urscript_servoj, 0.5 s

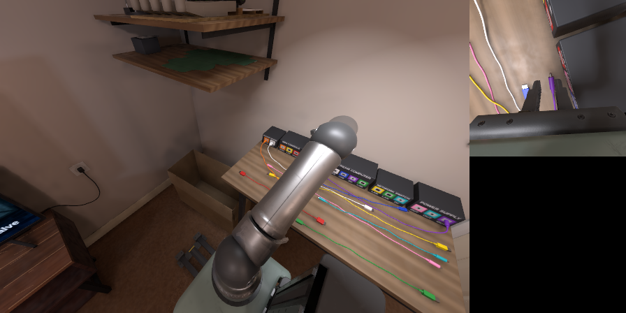R joints 103 50 12 71 1 58 -81, 12 -649 65, 17 -4 -99, -25 -97 0, 23. Torso joints 528. Base. Camera -17 85 683, 44 -56 -70, -79 -61 0
servoj([1.7903, 0.8737, 0.2078, 1.2434, 0.0138, 1.0054, -1.4116])
rq_move(203)
set_torso([0.528])
set_base([0.000, 0.000, 0.0000])

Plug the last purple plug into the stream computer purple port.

servoj([1.8046, 0.8919, 0.2088, 1.2281, 0.0136, 1.0065, -1.4356])
